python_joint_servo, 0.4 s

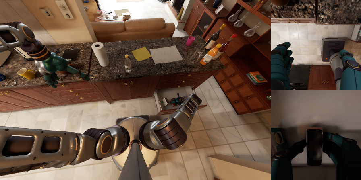R joints 61 96 -6 40 18 22 13, 473 -744 231, 21 1 -98, 0 -100 -1, 64, tips 0 -52 232, 37 41 235, 0 41 234, -37 41 234. L joints -13 -2 -27 111 -22 67 84, 477 434 1139, 0 0 -100, 0 -100 0, 202, tips 0 120 232, 37 -117 234, 0 -117 234, -37 -117 234. Torso joints 33. Camera 38 -10 1715, 45 -5 -89, -12 -99 0
right.servo_j([1.063, 1.672, -0.099, 0.699, 0.311, 0.381, 0.229])
right.gripper.move(0.064)
right.move_thumb(0.000, -0.052, 0.232)
right.move_index(0.037, 0.041, 0.235)
right.move_middle(0.000, 0.041, 0.234)
right.move_ring(-0.037, 0.041, 0.234)
left.servo_j([-0.233, -0.038, -0.475, 1.938, -0.389, 1.177, 1.469])
left.gripper.move(0.202)
left.move_thumb(0.000, 0.120, 0.232)
left.move_index(0.037, -0.117, 0.234)
left.move_middle(0.000, -0.117, 0.234)
left.move_ring(-0.037, -0.117, 0.234)
torso.move(0.033)

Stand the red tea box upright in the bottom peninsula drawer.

right.servo_j([1.059, 1.562, -0.077, 0.870, 0.314, 0.320, 0.205])
right.gripper.move(0.098)
right.move_thumb(0.000, -0.066, 0.232)
right.move_index(0.037, 0.061, 0.235)
right.move_middle(0.000, 0.061, 0.234)
right.move_ring(-0.037, 0.060, 0.234)
left.servo_j([-0.233, -0.038, -0.476, 1.939, -0.388, 1.176, 1.467])
